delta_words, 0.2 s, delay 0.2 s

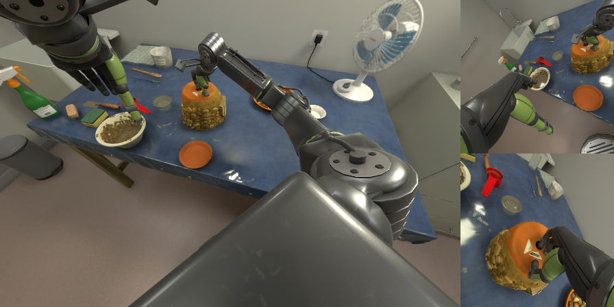R -119 410 594, 2 100 -1, -56 2 83, 17, tips 17 23 107, 17 68 108, 6 43 74, -10 40 66, -21 39 59. L -211 207 272, 0 100 0, 61 0 -80, 96, tips 15 12 123, 21 -106 124, 4 -106 125, -13 -107 122, -28 -104 102. Camera 1355, 0 82 57, 100 0 0

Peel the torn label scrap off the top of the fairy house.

R right 1 up 5 tipaway 1 ccw 5 tipleft 1 close 4t500503499i500499500m500500500r500500500l500500500 L right 0
